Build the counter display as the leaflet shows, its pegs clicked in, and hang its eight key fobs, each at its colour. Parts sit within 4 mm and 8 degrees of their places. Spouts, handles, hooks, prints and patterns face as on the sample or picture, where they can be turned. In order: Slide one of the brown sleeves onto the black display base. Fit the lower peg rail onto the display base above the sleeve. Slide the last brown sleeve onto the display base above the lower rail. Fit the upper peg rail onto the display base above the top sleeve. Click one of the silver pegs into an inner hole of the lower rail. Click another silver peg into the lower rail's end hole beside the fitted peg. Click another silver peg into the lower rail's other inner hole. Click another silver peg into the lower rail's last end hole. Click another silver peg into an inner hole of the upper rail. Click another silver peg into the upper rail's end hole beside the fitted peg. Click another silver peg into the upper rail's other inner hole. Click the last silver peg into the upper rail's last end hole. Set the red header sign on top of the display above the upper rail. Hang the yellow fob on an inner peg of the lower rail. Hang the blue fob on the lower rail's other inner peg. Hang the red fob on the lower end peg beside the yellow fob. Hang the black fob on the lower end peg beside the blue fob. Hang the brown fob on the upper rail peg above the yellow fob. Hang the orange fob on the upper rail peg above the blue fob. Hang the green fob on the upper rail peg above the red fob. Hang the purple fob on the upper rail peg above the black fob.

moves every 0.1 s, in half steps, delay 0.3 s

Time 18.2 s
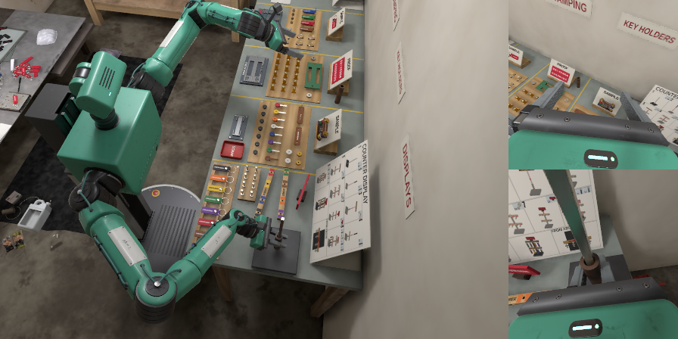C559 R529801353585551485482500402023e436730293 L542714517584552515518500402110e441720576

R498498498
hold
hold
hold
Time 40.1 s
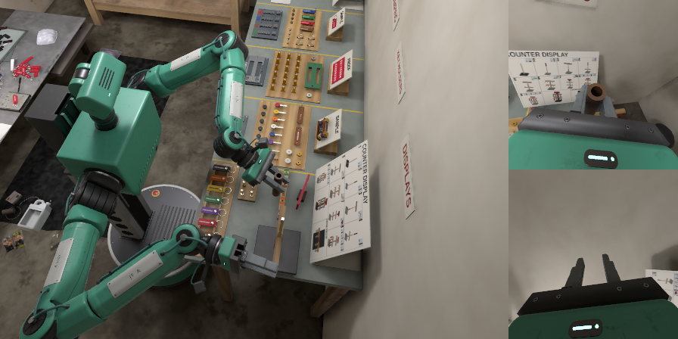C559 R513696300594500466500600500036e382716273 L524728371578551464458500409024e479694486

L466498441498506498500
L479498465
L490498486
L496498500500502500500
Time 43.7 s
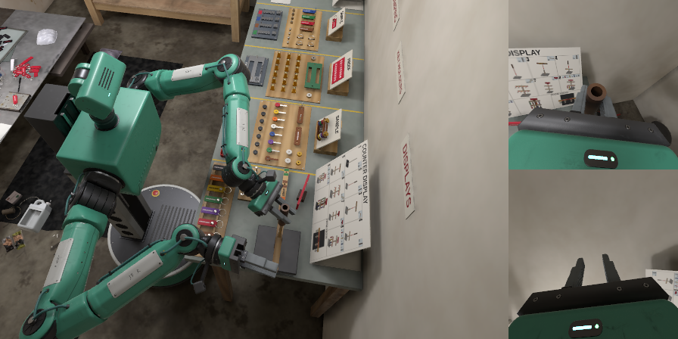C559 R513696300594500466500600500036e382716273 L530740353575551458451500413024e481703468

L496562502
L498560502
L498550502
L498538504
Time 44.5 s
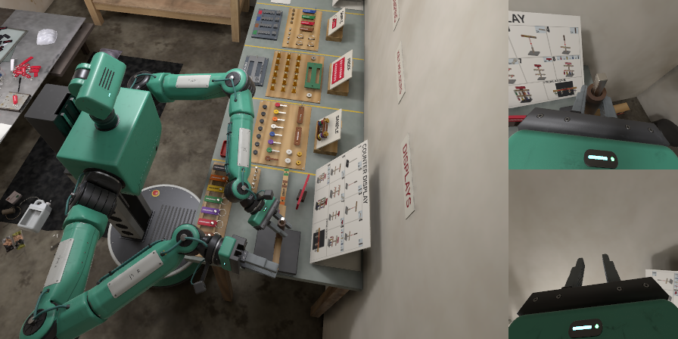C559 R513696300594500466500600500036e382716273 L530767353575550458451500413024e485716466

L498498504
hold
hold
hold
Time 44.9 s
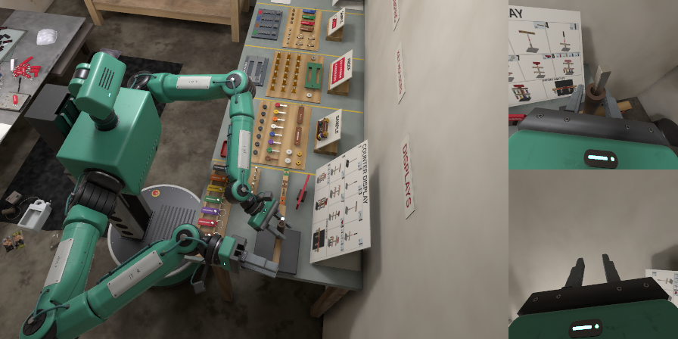C559 R513696300594500466500600500036e382716273 L530769353575550458451501413038e486717466

hold
R501498516500502504500 L490492506
R505498536500502508500 L478484515
R510496564500502514500 L465472529
R515498586503504520500e551432536 L457464539
R519498599503504524500e560422548 L464458555
R520500603503502524500e564424556 L474458569
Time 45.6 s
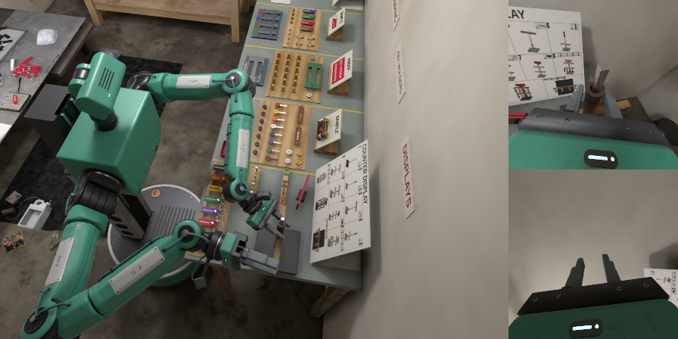C559 R513696303594503465497600500036e385713275 L528768354575550458451501413038e486716467

R520502603503502524500e564428562 L491460580
R519500601503504524500e566434570 L503460588
R518498603503504526500e567440574 L509460594
R518500603503502526500e565448578 L511460596
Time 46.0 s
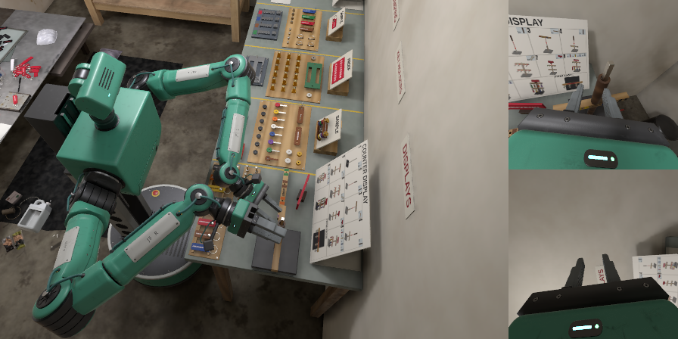C559 R518697323591519463480598503036e397697285 L520760365575550458451500413038e485708478

R518506601503502524500e563456578 L511460596
R515514596503502524500e561468576 L511460596
R513528588505500524500e558480570 L511462596
R513544580505500524500e556490562 L511462594
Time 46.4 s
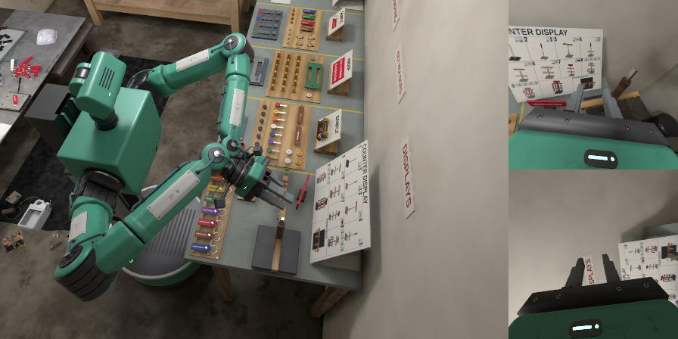C559 R523697345585537462462592506036e411683301 L522751385575550458451500413038e484703499

R510562568503500524500e556502554 L513460594
R508578560503502524500e556512546 L513460594
R506586556505502524500e555518542 L511462594
R504590554505500524500e555524538 L511462594
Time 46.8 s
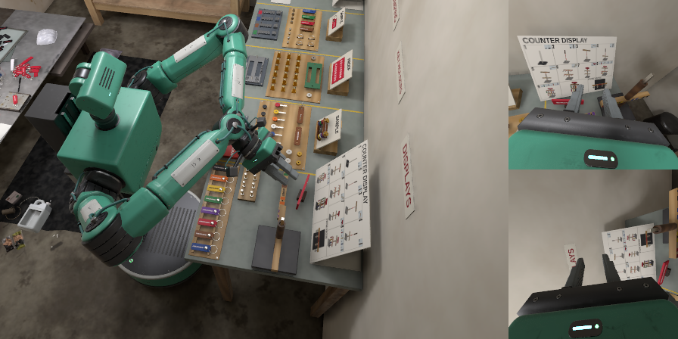C559 R526704365576553462445583509036e423678316 L525743406575550457451500413038e478701521

R504590552505500524500e555530538 L511460592
R506590552505500524500e555534540 L511460592
R506592554505500524500e555538542 L511460594
R504592554507500524500e555542542 L511460592
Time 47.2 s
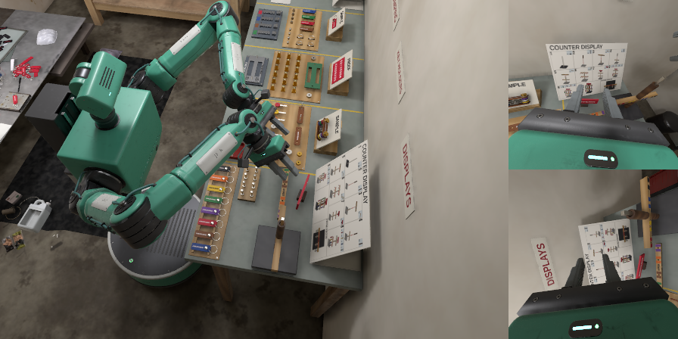C559 R528723378564568463431571511036e435681326 L528734428575550457451500413038e468702542

R504590552507500524500e553544542 L511462592
R504588550507498524500e552548544 L513462592
R504590552507498524500e550554546 L513460592
R504590552507500524500e550560548 L511460590
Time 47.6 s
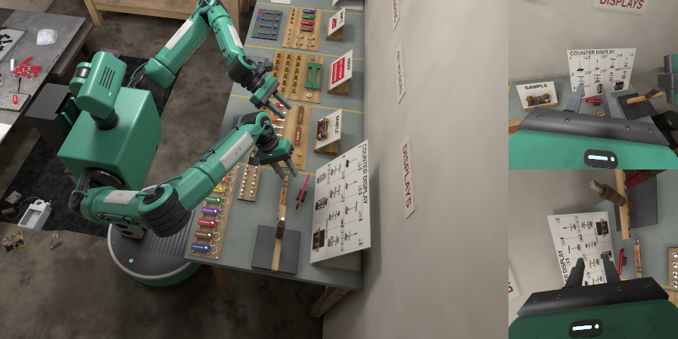C559 R530743390550580466419557514036e446688335 L530726449575550457450500413038e456706558

R504588552507500524500e546562550 L511460588
R502588552507498524500e544564553 L509464580
R502588552507498524500e540570553 L506474558
R504588552507498522500e536572557 L503482534
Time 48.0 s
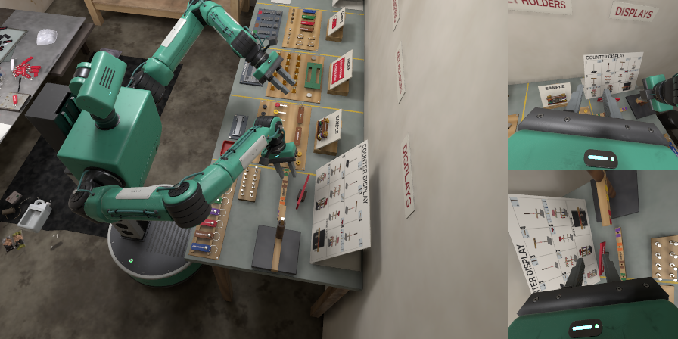C559 R532764402534589471410540516036e457699345 L534718470575550457450500413038e445712570

R504588552507498522500e532578559 L500490512
R504586552509500524500e528580563
R504584550509500522500e522580565 L496498498
R502576546507498520500e514576566
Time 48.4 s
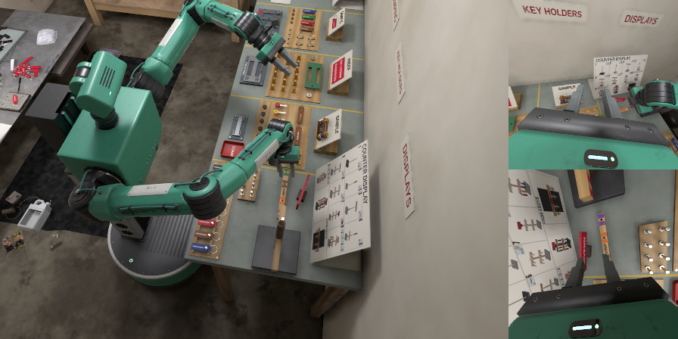C559 R533784415517595475404522517036e466714357 L535712484575550457450500413038e440717575

R499554534504498514500
R499532520504500508500
R498514508
hold
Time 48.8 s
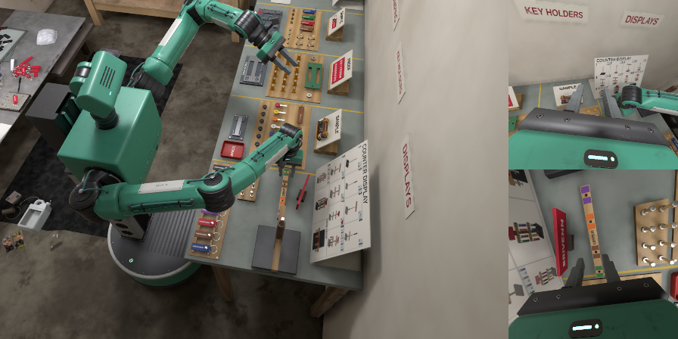C559 R534803426500598481401503517036e470731370 L535712484575550457450500413038e439717575

hold
hold
hold
hold
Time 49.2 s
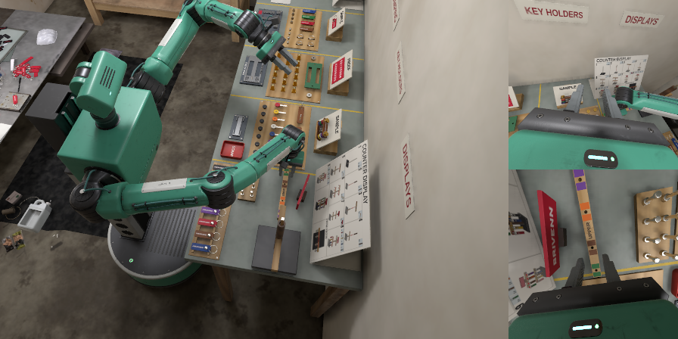C559 R534808429496598483401499517036e471735374 L535712484575550457450500413038e440716575

L498498496
L496498494
L496498494
hold
hold
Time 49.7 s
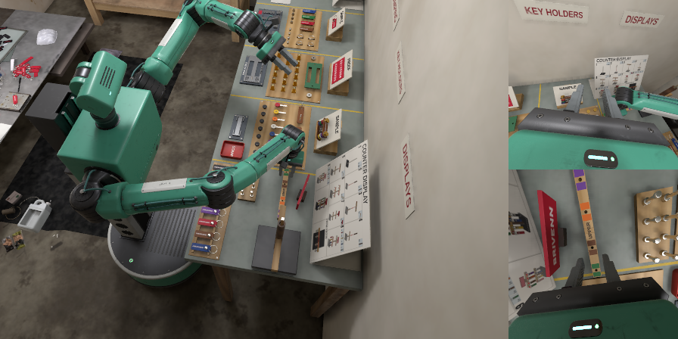C559 R534808429496598482401499517036e471735374 L536712484575550457450500413038e440716575

hold
R498508496
R498520494
R496538490
R496548486
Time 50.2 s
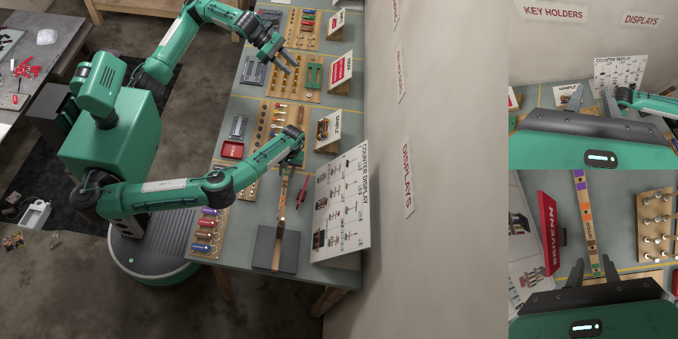C559 R534808429497598482401500517036e471735374 L535712484575550457450500413038e440716575

R496548486
R498538490502500498500e502520502
R498524494
R498510496
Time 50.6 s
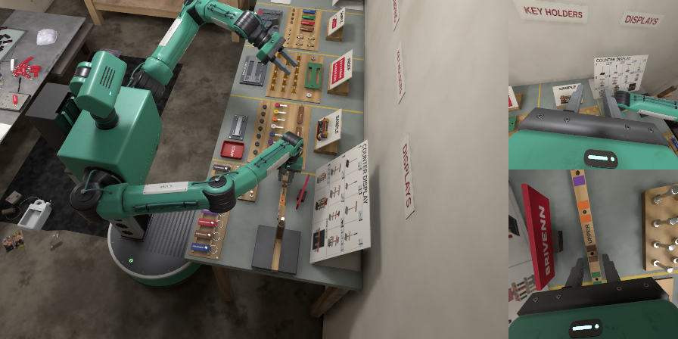C559 R534817427496598482401499517036e471740373 L535712484575550457450500413038e440716575

R496504498
hold
hold
R498496498500500500465
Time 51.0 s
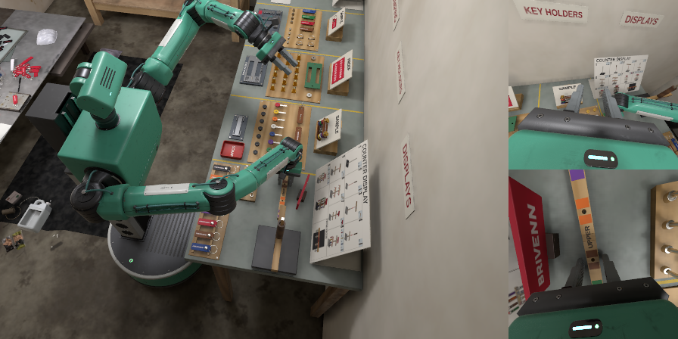C559 R534822426497599483401500517036e471743372 L535712484575550457450500413038e440717575

hold
hold
hold
R496496498
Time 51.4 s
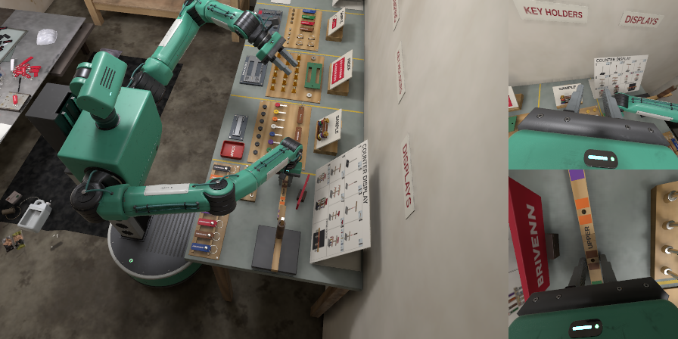C559 R534822426497599483401500517022e471743372 L535712484575550457450500413038e440717575

R496480498
R496460498
R490438496498500494500
R482422493496500486500e495438476
R474412487491500478500e487418464
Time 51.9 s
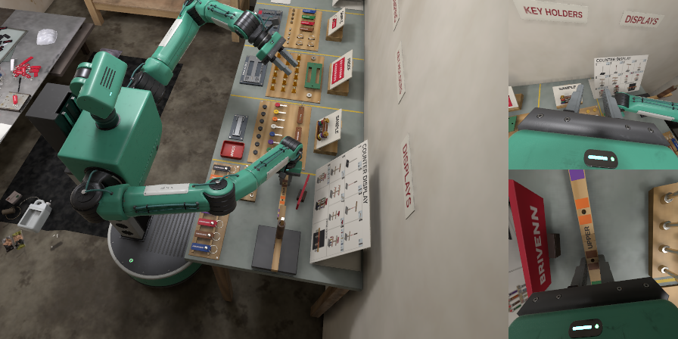C559 R534820426497599483401500517022e471742371 L535712484575550457450500413038e440717575

R465412483489502472500e483414465
R459412483489502468500e477414467
R459412483491502466500e473416471
R459412483491502466500e469418479
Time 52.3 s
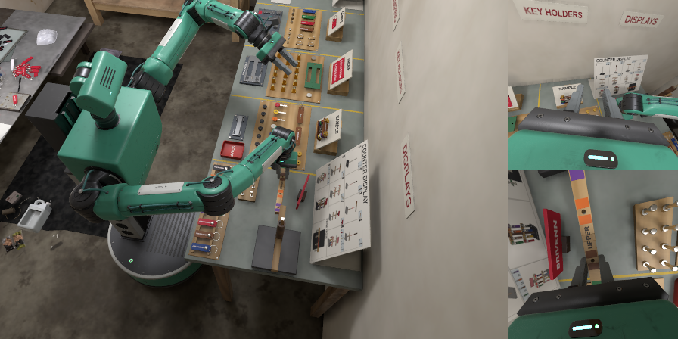C559 R530803424510597479402514517022e470728365 L535712484575550457450500413038e440716575

R459410483491502468500e465418485
R459410483491500468500e462422487
R461412481491500466500e460428487
R463416473493502466500e457434483
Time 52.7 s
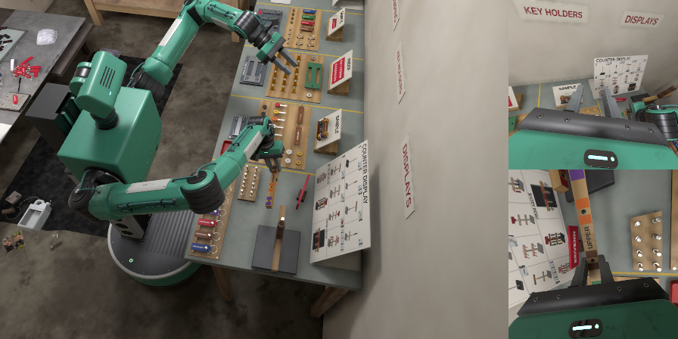C559 R521784421534590471410540516022e464708358 L535712484575550457450500413038e440716575

R465422463493500466500e453438478
R468430449493500466500e453446470
R474438437493500466500e453454462
R477446425493500466500e452462452
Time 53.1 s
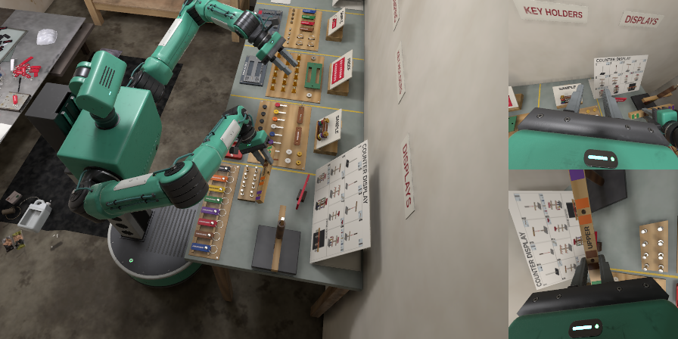C559 R513765416556576467423562513022e454691354 L535712484575550457450500413038e440716575

R479450417493500466500e452468444
R481454415495498466500e454476442
R487458414495498466500e456484441
R499464418495498464500e466496447
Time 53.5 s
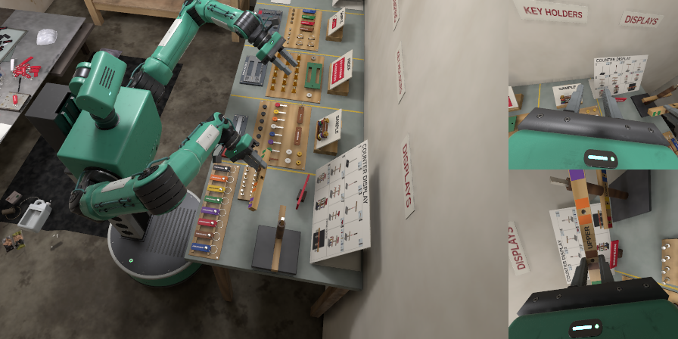C559 R508752402574557463442581509022e442680344 L535712484575550457450500413038e440716575

R515472423495498464500e478506453
R536482431495498466500e495518460
R552492436495496466500e514544453
R562498442495496466500e532580435
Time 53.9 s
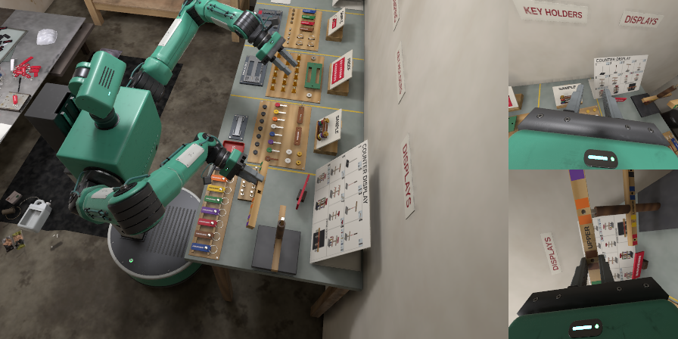C559 R507743383587534463466594505022e432676331 L535712483575550457450500413038e440716575

R562500448497496470500e536600427
R545502460497496476500e526584443
R525500475497498484500e513548472
R510496490e506520492
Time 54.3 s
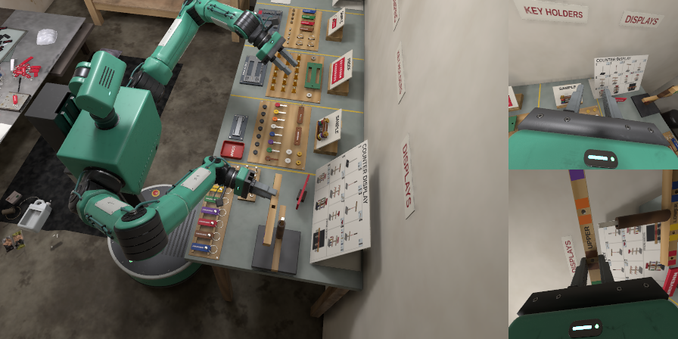C559 R519742370593510465489599501022e434686319 L535712484575550457450500413038e440716575

hold
hold
hold
hold
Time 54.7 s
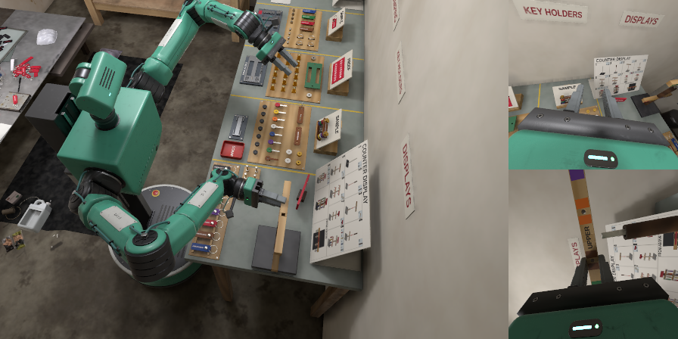C559 R525742365594501466499600499022e437697311 L535712483575550457450500413038e440717575

hold
R496504500500500498500
R498510500
R498516498
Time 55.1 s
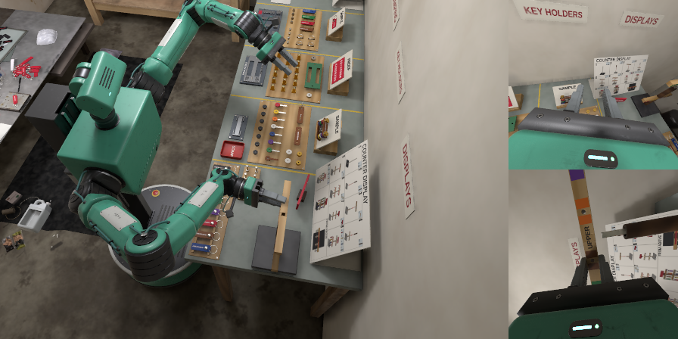C559 R525743365594501466499600499022e437697311 L535712484575550457450500413038e440716575

R498516498
R498512498
R498506498
hold
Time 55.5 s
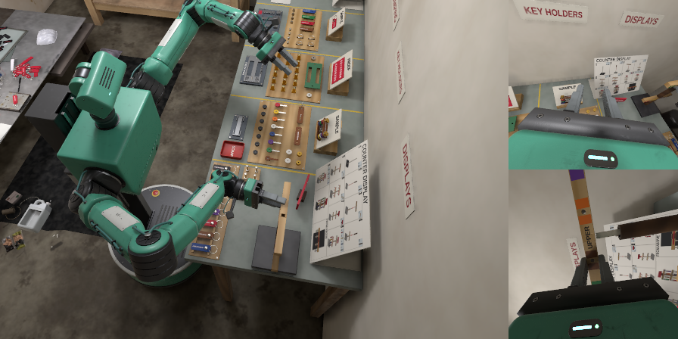C559 R525746365594500466499600499022e439699311 L535712484575550457450500413038e440716575

hold
R496498500
hold
R496500498
R496514500e510524494
R496528500502500498500e518544487
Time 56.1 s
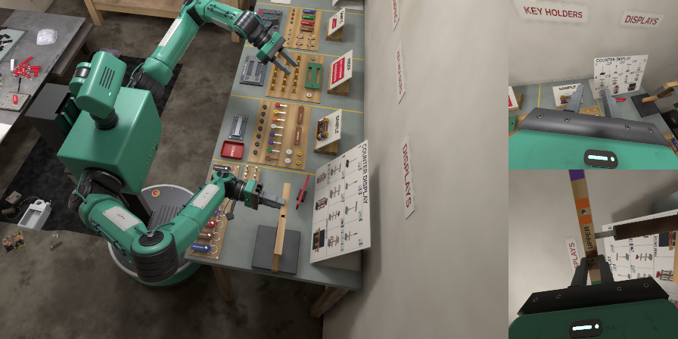C559 R525747365594500466499600499022e440700311 L535712484575550457450500413038e440716575

R496534500e518540491
R496528500
R496518500500500500500
R496510500500500500514
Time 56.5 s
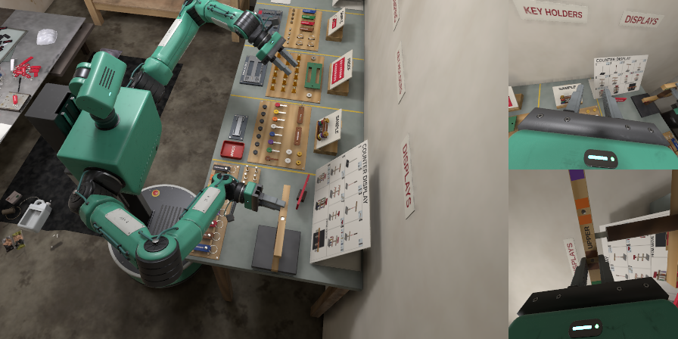C559 R525751365594500466500600500022e441705310 L535712483575550457450500413038e440717575

hold
hold
R498500498
hold
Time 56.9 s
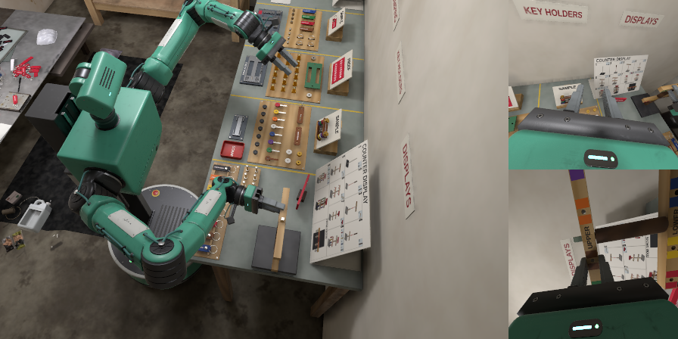C559 R525755366594500466500600500032e443708310 L535712483575550457450500413038e440717575

hold
hold
hold
R486496502 L490508494500498504489
R472498507 L480524489502498508500
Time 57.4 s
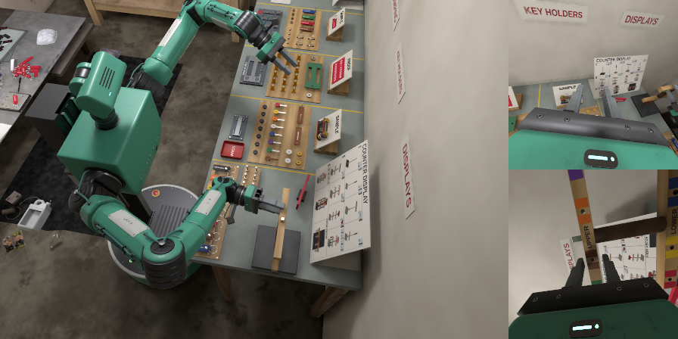C559 R525756366594500466500600500036e444709310 L535712484575550457450500413038e440717575

R452500514500500502500 L463544481504498514500
R441504518498500506515e502492508 L451562474505496520500
R443508516494500510500e502486512 L443572470505496524500
R452514512493502516500 L439578468507496526500
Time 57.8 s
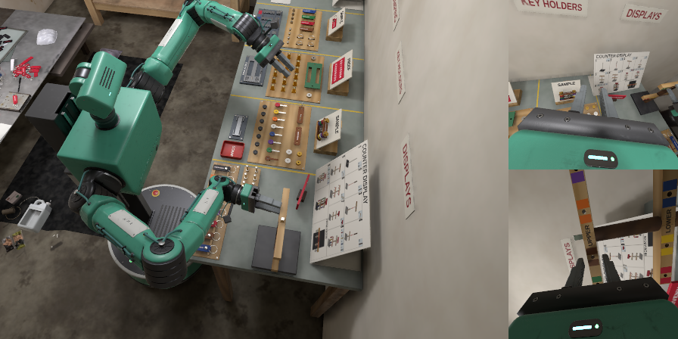C559 R521756367594500466500600500036e443709310 L533716482573554458451499413027e440717575

R464520507491502524500 L439582466509494526500e516486485
R474526503489500530500 L439580466509494526500e517484483
R478528499487498532500 L437578466509494526500e521486481
R480528499487498534500 L437578468509494526500e527486477
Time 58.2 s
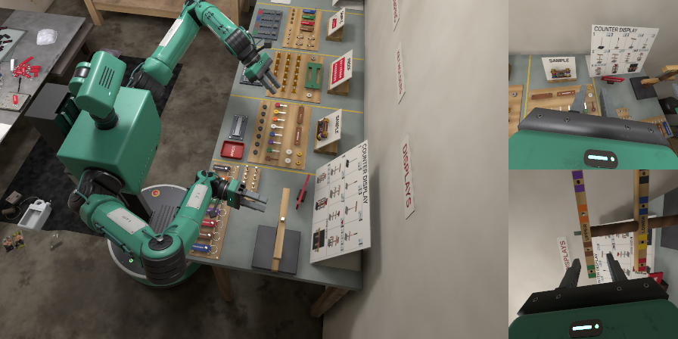C559 R509758371593509465489599495051e444706311 L520733476563568463455494411027e441717574

R480528501487496534500 L439578468509494526500e531486475
R480528501487496534500 L439580470509492526500e535486471
R480528501489494534500 L437578470509492526500e537486465
R478526501489492532500 L437576468509494526500e541486461
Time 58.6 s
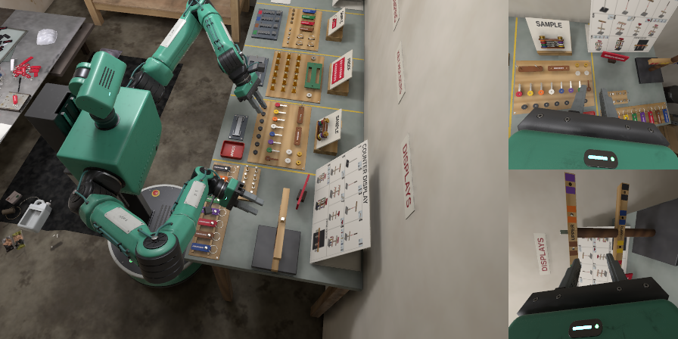C559 R505765371589529465465592486051e442703311 L507751468550581471461492408027e445713571

R478526499489492532500 L437576468509492526500e546488454
R478528501491492534500 L437578468511492526500e552490450
R478528503491490534500 L439578470511492524500e554496444
R478526501491488532500 L439576470511492524500e554498440
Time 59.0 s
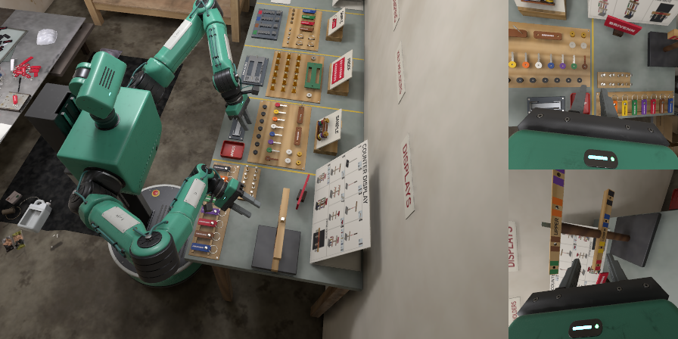C559 R501771371581547466444579475051e440700311 L494769461535592480468491406027e453710564

R478526501493488532500 L437574470511492524500e556502434
R476526503493486532500 L437574470511492524500e556506430
R476526503493486532500 L439572472511492522500
R476526503495486532500 L445566474511494520500
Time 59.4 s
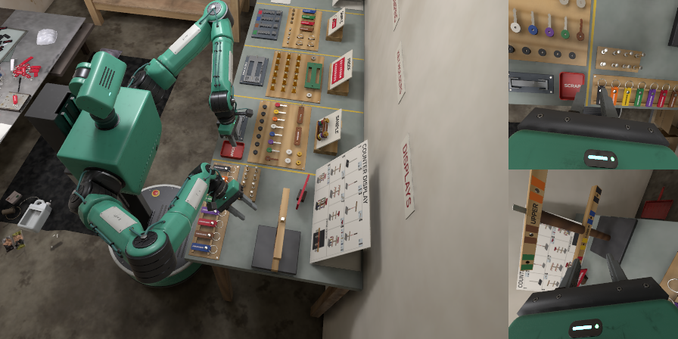C559 R496778372569565468428560465051e438698310 L481787455518598490476494403027e464709551

R476526503497484532500 L459546481507496516500
R476526503497482532500 L476528489504496510500
R476524503497482532500 L488512494
R476524505499482530500
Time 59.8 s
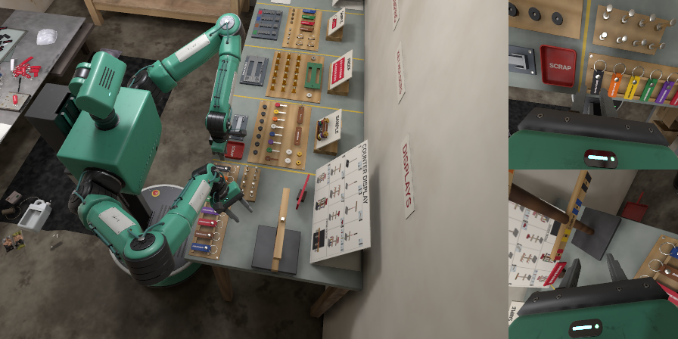C559 R492784373555579472420539454051e437698309 L468802448502600498482499402027e476711536

R476524505499482530500e504508498
R476524503501482530500
R476524503501480530500
R474524503503480530500 L498498500
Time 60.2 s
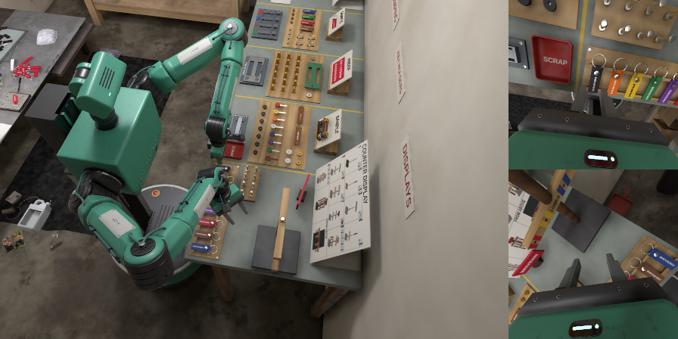C559 R487790373538590477420519443051e437700307 L466805447499600500484500401027e479713531

R474522503505480530500
R474522505505478530500
R476522505505478528500
R476522505507480528500
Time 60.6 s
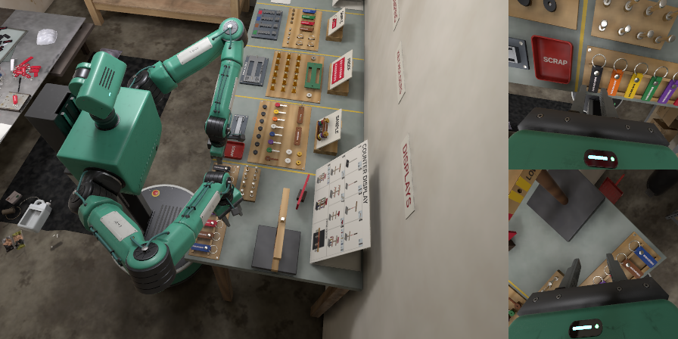C559 R482795374519597483428502431051e437704306 L466805447499600500484499401027e479713532

R476522503509480528500e508526494
R474522503511478528500
R474520505511478526500
R474520505511480526500
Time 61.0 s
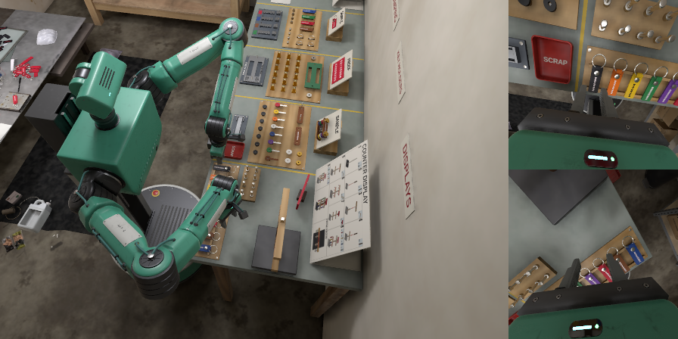C559 R476801375499599490441491420051e439710304 L466805447500600500484499401027e479713532

R476520503513480526500
R476520503515478526500
R476520505517480525500
R474520505517480525500e510536498
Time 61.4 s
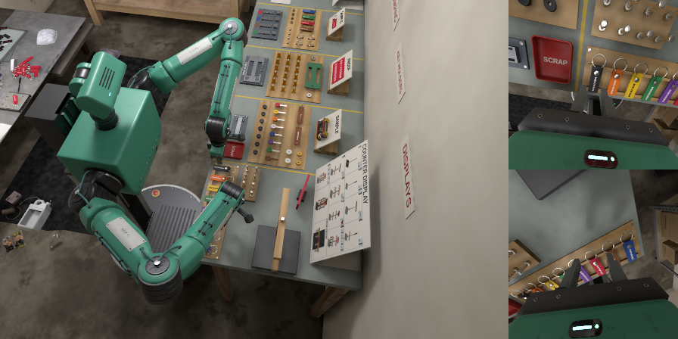C559 R471806376480598497457489410051e440716302 L466805447500600500484499401027e479713532

R476518503517482523500e508534498
R478516505517484521500e508534498
R484512503513488516500
R490506502508492508500
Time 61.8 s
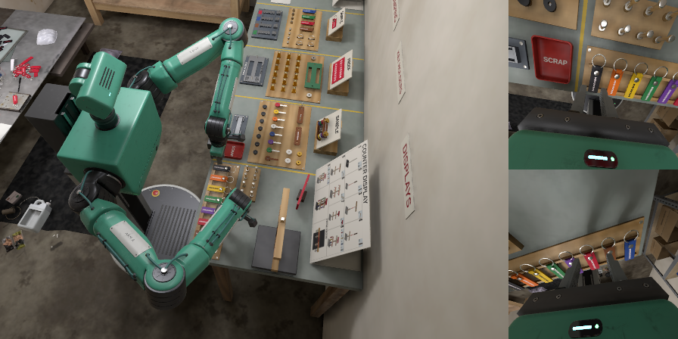C559 R466810377462592504474494404051e442725301 L466805447500600500484500401027e479713532

R494502502504496504500
hold
hold
R498498500
